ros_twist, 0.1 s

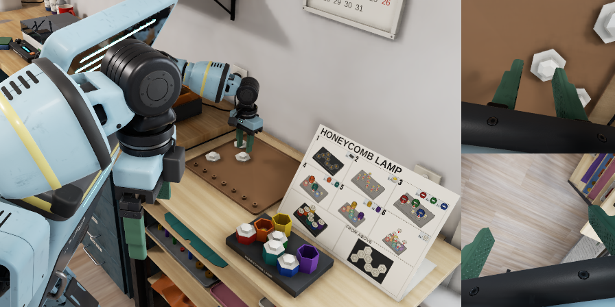R 349 -254 500, 0 0 -100, 0 100 0, 110. L 393 617 73, 0 -1 -100, -78 62 0, 35. Base. Camera 509 -712 927, -10 83 -55, 99 15 4

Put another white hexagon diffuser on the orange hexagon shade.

right_twist: {linear: {x: 0.000, y: 0.000, z: 0.000}, angular: {x: 0.00, y: 0.00, z: 0.00}}
right_gripper: {position: 0.110}
left_twist: {linear: {x: -0.014, y: 0.059, z: -0.040}, angular: {x: 0.00, y: 0.00, z: 0.00}}
left_gripper: {position: 0.035}
cmd_vel: {linear: {x: 0.000, y: 0.000}, angular: {z: 0.00}}
